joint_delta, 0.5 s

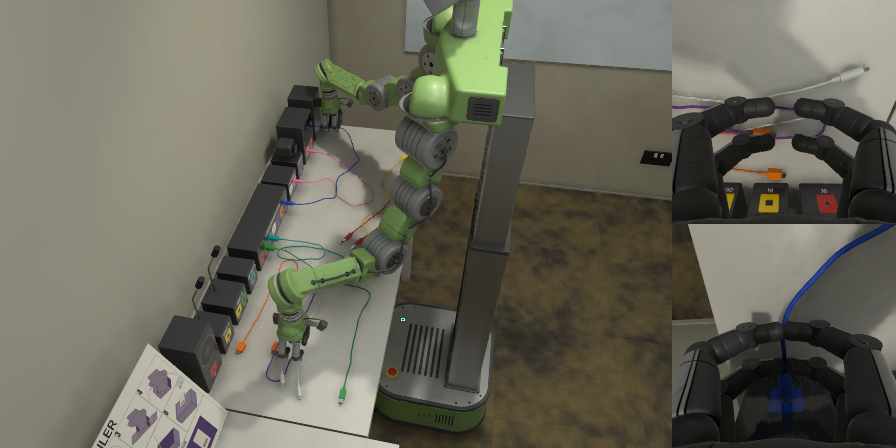R joints 36 35 13 40 141 112 19, 506 -519 885, -7 0 -100, 1 100 0, 0, tips 18 -6 131, 18 6 131, -18 8 130, -18 -8 130. L joints 51 8 16 87 123 144 -17, 348 525 925, 0 0 -100, 0 100 0, 14, tips 19 15 130, 18 -15 130, -18 -16 130, -18 15 130. Torso joints 820. Base. Camera -20 1357 2249, 20 -69 -70, -97 -24 -4

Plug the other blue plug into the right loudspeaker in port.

R501490513511494513491500t500516487i500475480m500476482r500524482 L501499500501500500499499t500500500i500499500m500500500r500501500 B500500501
